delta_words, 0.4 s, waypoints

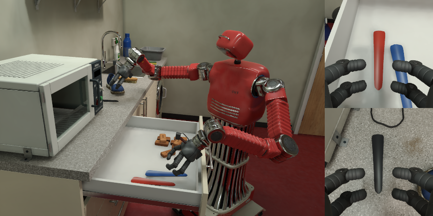R -278 412 1360, -59 81 -4, -8 0 100, 38, tips 18 -27 131, 18 27 130, -18 27 130, -18 -27 130. L 59 568 788, -66 75 5, 8 0 100, 36, tips 18 26 130, 18 -26 131, -18 -26 131, -18 26 130. Camera 662, 2 37 93, 100 -5 0

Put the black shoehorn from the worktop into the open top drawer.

R left 1 down 53 near 2 tipaway 2 tipright 25 open 1t500500500i500500500m500500500r500500500 L left 1 down 46 tipnear 2 tipright 27 close 1i500500500m500500500r500500500
